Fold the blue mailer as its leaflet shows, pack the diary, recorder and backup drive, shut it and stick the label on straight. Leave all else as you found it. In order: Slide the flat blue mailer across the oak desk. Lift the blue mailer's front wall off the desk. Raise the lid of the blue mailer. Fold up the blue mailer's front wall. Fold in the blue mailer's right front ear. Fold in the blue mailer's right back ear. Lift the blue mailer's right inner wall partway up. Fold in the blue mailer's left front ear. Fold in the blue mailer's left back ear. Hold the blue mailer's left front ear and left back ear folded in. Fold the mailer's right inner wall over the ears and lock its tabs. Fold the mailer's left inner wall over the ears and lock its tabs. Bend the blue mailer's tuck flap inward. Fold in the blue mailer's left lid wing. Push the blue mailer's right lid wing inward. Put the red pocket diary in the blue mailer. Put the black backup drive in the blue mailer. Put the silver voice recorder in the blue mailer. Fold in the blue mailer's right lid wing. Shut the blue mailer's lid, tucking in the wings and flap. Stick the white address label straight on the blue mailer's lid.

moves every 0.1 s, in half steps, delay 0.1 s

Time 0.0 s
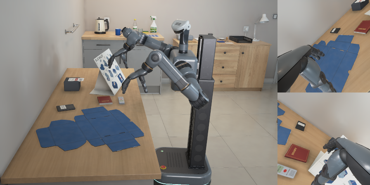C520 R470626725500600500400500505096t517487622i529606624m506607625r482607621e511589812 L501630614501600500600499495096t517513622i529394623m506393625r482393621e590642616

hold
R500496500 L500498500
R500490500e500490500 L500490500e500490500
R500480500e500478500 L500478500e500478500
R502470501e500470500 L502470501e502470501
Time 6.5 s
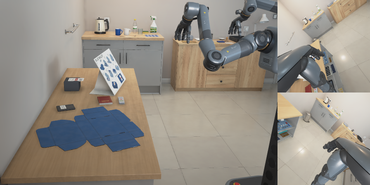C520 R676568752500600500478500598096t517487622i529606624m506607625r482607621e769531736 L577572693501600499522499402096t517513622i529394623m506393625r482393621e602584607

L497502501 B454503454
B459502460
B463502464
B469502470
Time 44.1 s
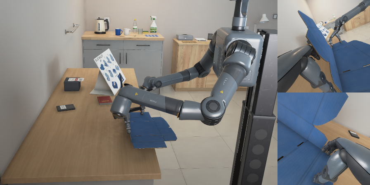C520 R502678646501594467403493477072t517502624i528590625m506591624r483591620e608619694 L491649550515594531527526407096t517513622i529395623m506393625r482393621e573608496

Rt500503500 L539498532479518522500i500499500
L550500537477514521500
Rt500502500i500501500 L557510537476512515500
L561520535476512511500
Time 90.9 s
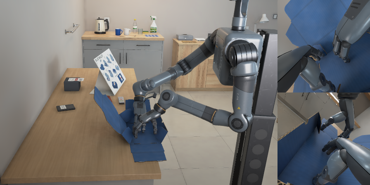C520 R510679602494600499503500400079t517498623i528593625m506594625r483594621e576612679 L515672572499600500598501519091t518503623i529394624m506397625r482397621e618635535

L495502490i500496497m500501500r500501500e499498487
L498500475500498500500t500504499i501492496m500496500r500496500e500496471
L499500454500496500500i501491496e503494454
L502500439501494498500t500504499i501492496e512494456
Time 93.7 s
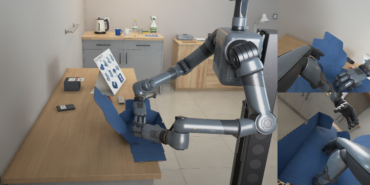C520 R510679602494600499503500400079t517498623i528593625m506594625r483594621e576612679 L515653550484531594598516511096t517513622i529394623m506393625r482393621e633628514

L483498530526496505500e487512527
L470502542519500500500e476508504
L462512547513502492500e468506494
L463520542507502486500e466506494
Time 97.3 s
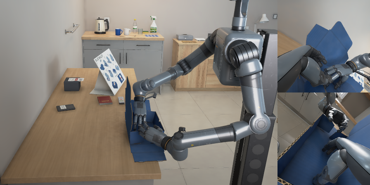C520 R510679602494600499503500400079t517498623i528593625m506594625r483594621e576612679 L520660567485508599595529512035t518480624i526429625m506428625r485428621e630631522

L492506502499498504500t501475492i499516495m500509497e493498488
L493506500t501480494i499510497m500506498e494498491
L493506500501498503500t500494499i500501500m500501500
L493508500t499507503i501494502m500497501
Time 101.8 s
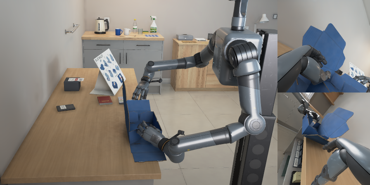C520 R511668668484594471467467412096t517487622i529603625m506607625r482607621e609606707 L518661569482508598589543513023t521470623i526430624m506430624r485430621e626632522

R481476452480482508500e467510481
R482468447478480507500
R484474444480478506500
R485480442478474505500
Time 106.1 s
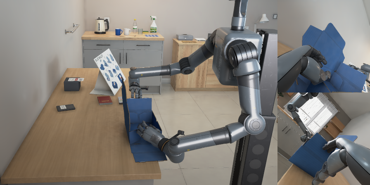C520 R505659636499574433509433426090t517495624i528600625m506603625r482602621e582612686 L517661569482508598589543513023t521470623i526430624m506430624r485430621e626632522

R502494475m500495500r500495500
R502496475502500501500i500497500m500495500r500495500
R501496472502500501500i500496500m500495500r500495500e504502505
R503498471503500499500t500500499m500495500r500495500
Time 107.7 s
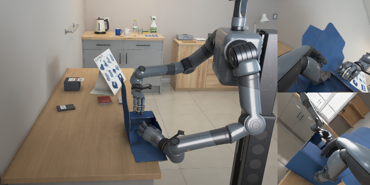C520 R508663616496593464513465407053t517507624i526573625m506579625r485578621e583611688 L517661569481508598589543514023t521470623i526430624m506430624r485430621e626632522

R499522490536500504500t500505500i500501500m500495500r500495500
R500524493534500506500t500505500i500502500m500495500r500495500
R501524496530500505500t500506500m500495500r500495500
R500524500524500504500t500501500m500499500r500495500
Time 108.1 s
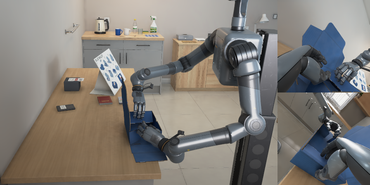C520 R509668615493599490513491401043t517512624i526571625m506573625r485572621e580609688 L518661569481508598589543514023t521470623i526430624m506430624r485430621e626632522

R499522502516500501500t500507499i500496499m500499499
R499522504509500501500
R497520508t500507499i500495500m500497500r500498500
R498520511497502498500t500506499r500498500
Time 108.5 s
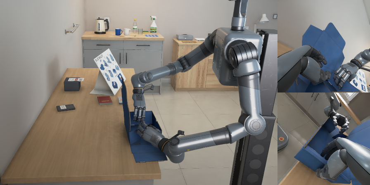C520 R509673616490599506513507401036t517517623i526570624m506570624r486567621e578609686 L517661569482508598589543514023t521470623i526430624m506430624r485430621e626632522

R498518511493502496500t500505500i500496500m500497500r500497500
R500514512492502497500t500505500i500496500m500497500r500499500
R497510512492502497500t500504500i500496500m500497500r500499500e506498506
R498506511t500505499i500495499m500496499r500499500e501496506
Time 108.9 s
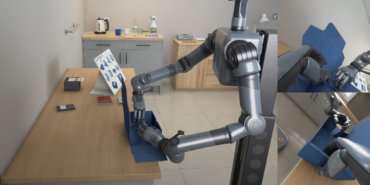C520 R509676617492600503512504401027t517523623i525566624m506568624r486565621e579610686 L517661569482508598589543514023t521470623i526430624m506430624r485430621e626632522

R497506512498500499500t501506499i499494499m500495499e501498503
Rt501507499i499493498e501498503
R496502509i499492498m500495499r500497499
R496498509t501507499
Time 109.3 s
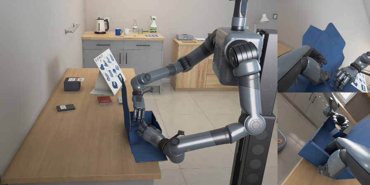C520 R509676618492600499512500401023t517526622i525565625m506566624r486565621e579609687 L518661569482507598589543514023t521470623i526430624m506430624r485430621e626632522

R497496508t501508498i499491498m500494498
Rt501509498
R496500507i499490497
R496504507t501510497i499489497m500493498
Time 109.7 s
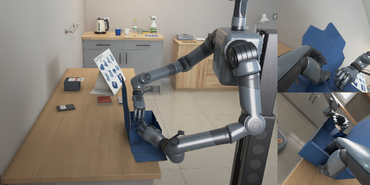C520 R509676618493600499512500401022t517527623i525565625m506566625r486565621e579609687 L518661569482507598589543513023t521470623i526430624m506430624r485431621e626632522

R496508507t501511497r500497499
R496510507t501512497i499488497
R496512507t501513496
Rt501515496i499488496
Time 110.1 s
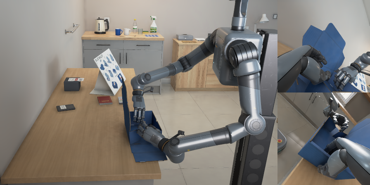C520 R509676618492600499512500401021t517527623i525565625m506565625r486565621e579609687 L518661569482507598589543513023t521470623i526430624m506430624r485431621e626632522

R495512508m500493498
Rt501517495i499487496m500493497
hold
Rt502519494i499486495m500492497r500497499
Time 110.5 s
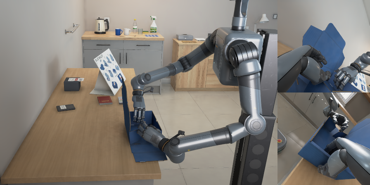C520 R509676618492600499512500401020t517528622i525564624m506565624r486565621e579609687 L518661569482508598589543514024t521470623i526430624m506430624r485430621e626632522

hold
Rt502520494i499485495
Rt502521493i499485495m500491497
hold
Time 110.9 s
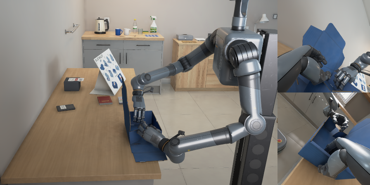C520 R509676618492600499512500401019t517528622i525564624m506565624r486564620e579609687 L518661569481507598589543514024t521471623i526430624m506430624r485430621e626632522

R496510507t502523492i499484495
R496508507
R497504505
R497500505
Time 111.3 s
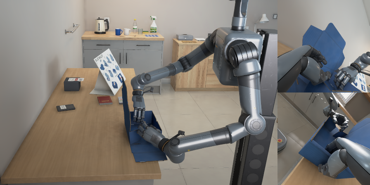C520 R509676619492600499512500401015t517531622i525562624m506563624r486563620e580609687 L518661569482507598589543514025t521471623i526430624m506430624r485430621e626632522

R497496501t503523492i499483494m500490497r500497500
R497492498
R497494498t503522491i499484494m500490497
Rt503520492i499486495r500498500
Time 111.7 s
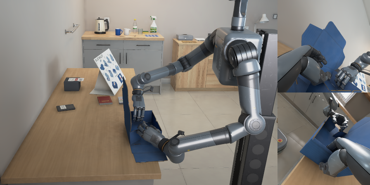C520 R509676620493600500511500401004t517536621i524556623m506558623r486561620e580609688 L518661569482507598589543513026t521472623i526430624m506430624r485430621e626632522

R499504497
R498508499t503521492i499485495m500492498r500498500
R498510499t503523491i499485494m500491497
R498510499
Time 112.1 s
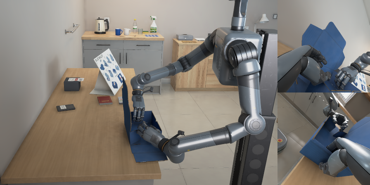C520 R508676620493600499511500401004t517536621i524555624m506557623r486559620e579609687 L518661569481508598589543514025t521472623i526430624m506430624r485430621e626632522

Rt503524490i499485494m500491496r500498499
hold
R498510499
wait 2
R498502499
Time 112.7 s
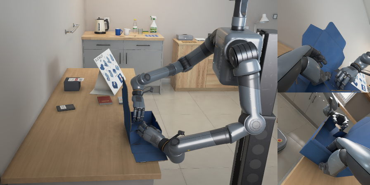C520 R508676619492600499511500401003t516535622i524554624m506556624r486558620e579609687 L518661569481508598589543514025t520472623i526430624m506430624r485430621e626632522

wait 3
R498500499
Rt504525490m500490495r500499500
hold
hold
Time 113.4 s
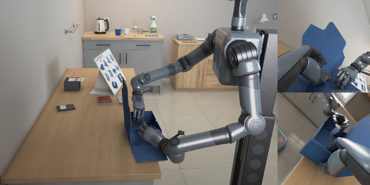C520 R508676619493600499511500401004t516535622i524555624m506556624r486558620e579609687 L518661569481508598589543514025t521472623i526430624m506430624r485430621e626632522

Rt503521492i499487495m500491496
R498502499t501509497i500495498m500496498
Rt500499500i500501500m500501500r500501500
Rt500499500
Rt500499500i500502500m500502500r500502500
Rt500499500i500502500m500502500r500503500
Rt500496500i500505500m500505500r500505500
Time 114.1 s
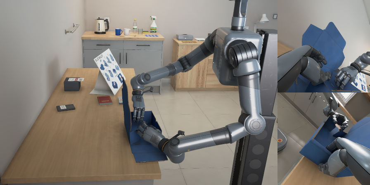C520 R508676619493600499511500401009t516532622i524557624m506558624r486560620e579609687 L518661569481508598589543514025t521472623i526430624m506430624r485430621e626632522

Rt500494501i501508500m500507500
Rr500503501
Rt501499501r500502501
hold
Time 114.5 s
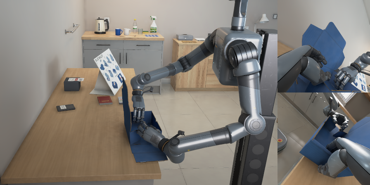C520 R508676619493600499511500401021t516527623i525565624m506565624r486564621e579609687 L518661569481508598589543514025t521472623i526430624m506430624r485430621e626632522

R498504499499500504500r500501500
R497506501498500511500
R494502501497500522500
R493498500496500531500
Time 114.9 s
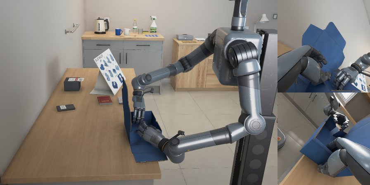C520 R508677619489599499511500401021t517528624i525565624m506565624r486565621e581609688 L518661569481508598589543514025t521472623i526430624m506430624r485430621e626632522

R491496499496500538500
R491494499496500543500
R491494499494500542500
R491496499494500542500
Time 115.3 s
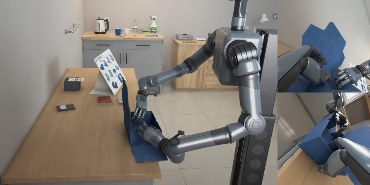C520 R505675619459591495512500401021t517528624i525565624m506566624r486566621e589612692 L518661569481508598589543514025t521472623i526430624m506430624r485430621e626632522

R489496498496500543500
R491498499496500543500
R491498499496500538500
R493500500496502531500
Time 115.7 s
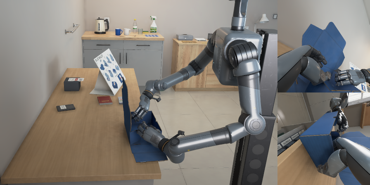C520 R503674619436576492512500401021t517528624i525565624m506566624r486566621e599615694 L518661569481508598589543514025t521472623i526430624m506430624r485430621e626632522

R494500498497502519500
R496502499498500511500
hold
hold
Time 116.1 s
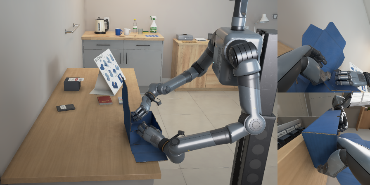C520 R501673619424564491511500401021t517528624i525565624m506566624r486566621e604618694 L518661569481508598589543514025t521472623i526430624m506430624r485430621e626632522

hold
Rt500504500i500496500m500496500r500496500
Rt500505500r500495500
Rt500505500i500496500m500496500r500495500
Rt500504500i500496500m500496500r500495500
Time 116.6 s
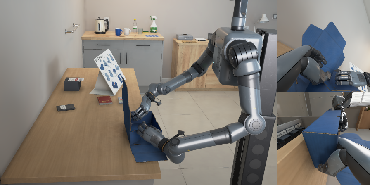C520 R501673619424564491511500401014t517532624i525562624m506562624r486562621e604618694 L518661569481508598589543514025t521472623i526430624m506430624r485430621e626632522

Rt500504500i500496500m500495500r500500499
Rt500504500i500495500m500501500r500501500
Rt500504500i500501500m500501500
Rt501508497i500496498m500496498r500499500
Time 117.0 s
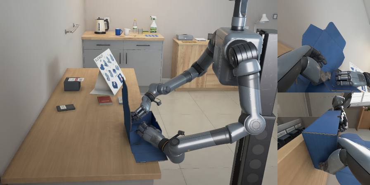C520 R501673618424564491512500401008t517536624i525559625m506561625r486561621e604618694 L518661569481508598589543514025t521472623i526430624m506430624r485430621e626632522

Rt502518492i499488495m500492497r500497499
Rt503527487i499482493m500489496r500495498
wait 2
Rr500497499
hold
R498502499502500501500
R498506499
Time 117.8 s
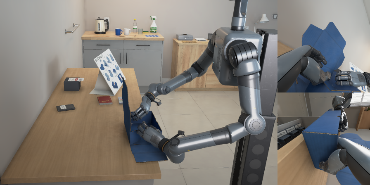C520 R501674618424564491512500401004t517538623i524558624m506559624r486560620e604618694 L518661569481508598589543514025t521472623i526430624m506430624r485430621e626632522

R500508500499500502500
R499514502499502502500
R499518502501502503500
R499522502t505526488
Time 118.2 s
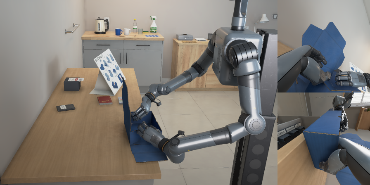C520 R501674618423563491512499401003t516538623i524558624m506559624r486560620e604618694 L518661569481508598589543514025t521472623i526430624m506430624r485430621e626632522

R499524502502500501500
R499526502
hold
R499526502
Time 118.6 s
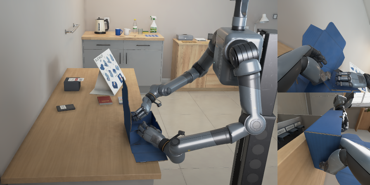C520 R501674618421561491511500401003t516538623i524557624m506559624r486560620e605618693 L518661569481508598589543514025t520471623i526430624m506430624r485430621e626632522

hold
hold
R496504499500500500500
hold
hold
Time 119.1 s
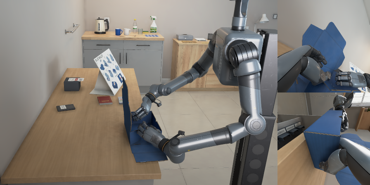C520 R501674618422561491511500401004t516538623i524557624m506559624r486560620e605618693 L518661569481508598589543514025t521472623i526430624m506430624r485430621e626632522

hold
Rt504527487
R498502499
hold
R498502499500500500500
hold
R498506499t502517494i499490497m500495498r500498499
R500518500t500503499i500498499m500499499r500499500
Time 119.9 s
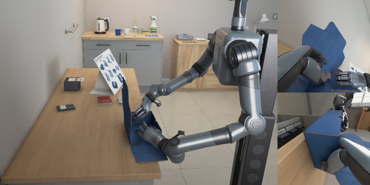C520 R501674618422561491512500401003t516538623i524557624m506559625r486560620e605618693 L518661569481508598589543514025t521472623i526430624m506430624r485430621e626632522

R501524503t500499500i500501500m500501500r500501500
R501524503t501499500i500502500m500502500r500502500
Rt501499500i500502500m500502500r500503500 L499510497
Rt501499500i500503500m500503500r500503500
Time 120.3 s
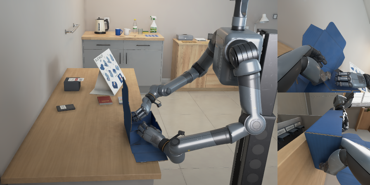C520 R501675618422562491511500401008t515535623i525559624m506560625r486561620e604618693 L518661568481508598589543514025t521472623i526430624m506430624r485430621e626632522

Rt501492500i501508500m500507500r499507500
Rt501485500i501513500m500512500r499510500
Rt501482500i502516500m500514500r499511501
Rt500482500i502517500m500515500r499514501
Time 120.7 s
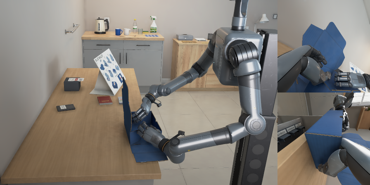C520 R501675618423563491511500401023t517528623i525567624m506568624r485569621e604618693 L518661568481508598589543514025t521472623i526430624m506430624r485430621e626632522

Rt500483500i502517500m500517500r499515501
Rt500483500i501516500m500517500r499516501
Ri501510500r499513499
Rr499507499
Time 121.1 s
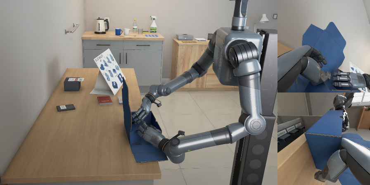C520 R501675618423563491511500401067t517506624i527589625m506589625r484587622e604618693 L518661568481508598589543514025t521472623i526430624m506430624r485430621e626632522

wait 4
R499512502
R499510502
R499508502
R499506502
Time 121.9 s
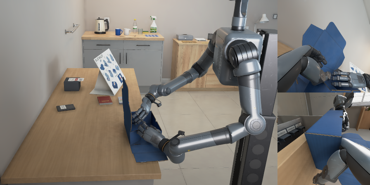C520 R501675618423563491511500401078t517499623i528594625m506594625r483594621e604618693 L518661569481508598589543514025t521472623i526430624m506430624r485430621e626632522

R499506502
R499504502
R499502502
R499502502
R499500502
R499496502500500500500
R502492501500500493500
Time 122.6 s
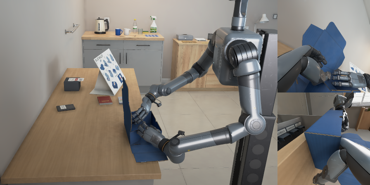C520 R501674618422562491511500401078t517499623i528594625m506594625r483594621e605618693 L518661569481508598589543514025t521472623i526430624m506430624r485430621e626632522

R504482501502498482500
R504472498503498471500
R506466499505500460500
R508464498505500453500
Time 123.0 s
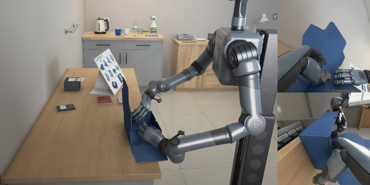C520 R502672619428569492511500401078t517499623i528594625m506594625r483594621e602616695 L518661569481508598589543514025t521472623i526430624m506430624r485430621e626632522

R507462500505500453500
R506462499505498453500
R506464499506498451500e443474489
R508464495505500453500e444478483
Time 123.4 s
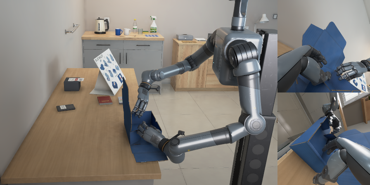C520 R506663619458591495511500401078t517499623i528594625m506594625r483594621e590608697 L518661569481508598589543514025t521472623i526430624m506430624r485430621e626632522

R509464487504500457500
R509468472504502464500
R509478446502506475500
R510498430500510486500
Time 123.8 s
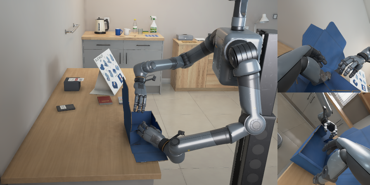C520 R509656617487599499511500401078t517499623i528594625m506594625r483594621e580604693 L518661569481508598589543514025t521472623i526430624m506430624r485430621e626632522

R509528432500512493500
R505556448499510497500
R503580471
R499592487
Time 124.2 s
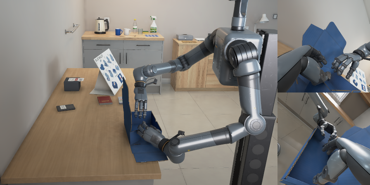C520 R511661603495600500503500400078t517499623i528594625m506594625r483594621e576608685 L518661569481508598589543514025t521472623i526430624m506430624r485430621e626632522

R498586496500500500500
R498566499
R500546500
R500530500
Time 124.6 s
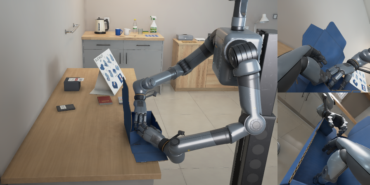C520 R511678602495600500503500400078t517499623i528594625m506594625r483594621e577612679 L518661569481508598589543514025t521472623i526430624m506430624r485430621e626632522

R501528503
Rt500503501
R499530504
Rt500504501
Rt500505501i500502500
